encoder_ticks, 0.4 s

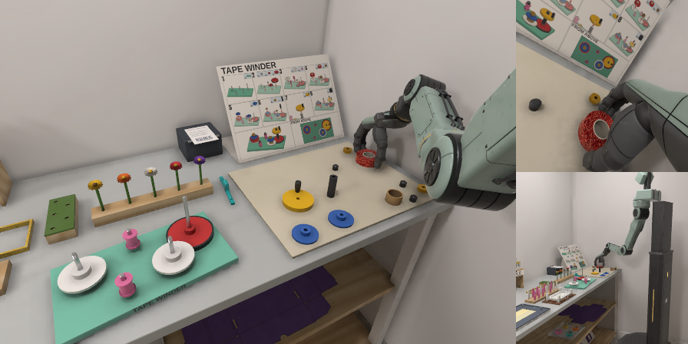R joints 27 27 71 18 -65 -31, 700 -232 33, 0 0 -100, 100 1 0, 81, tips 20 7 148, 31 106 150, 8 107 150, -13 48 79. Torso joints 737. Base. Camera -12 271 483, 82 -18 -54, -21 -98 0
2355,2351,2855,2252,1306,1700,81,20,7,148,31,106,150,8,107,150,-13,48,79,737,0,0,2048

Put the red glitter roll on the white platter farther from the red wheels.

2354,2350,2852,2253,1311,1698,68,19,14,148,31,100,150,8,101,150,-14,48,80,737,0,0,2048
